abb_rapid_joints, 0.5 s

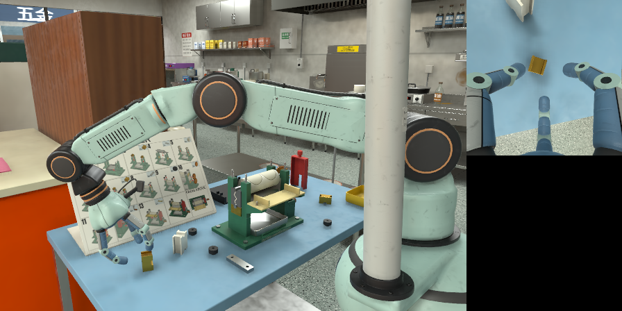R joints -45 68 47 -12 88 -100, 426 382 70, -21 -41 -89, -85 52 -4, 58, tips 0 -37 147, 32 19 147, -33 19 147. Torso joints 310. Base. Camera -285 672 501, 74 -61 -27, -64 -77 0
MoveAbsJ [-44.6,67.7,46.9,-11.8,88.4,-99.6], vmax, fine, tool0;
g_MoveTo 58.4;
Set_thumb [0.0,-37.1,146.9];
Set_index [31.9,18.6,147.2];
Set_middle [-32.5,18.8,146.7];
Set_torso [310.4];
Set_base [0.0,0.0,0.0];

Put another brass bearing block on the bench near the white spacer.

MoveAbsJ [-45.9,72.8,39.9,-14.9,94.3,-107.4], vmax, fine, tool0;
Set_thumb [0.0,-37.2,146.9];
Set_index [32.0,18.6,147.1];
Set_middle [-32.9,18.5,146.6];
Set_base [-0.1,0.1,0.0];
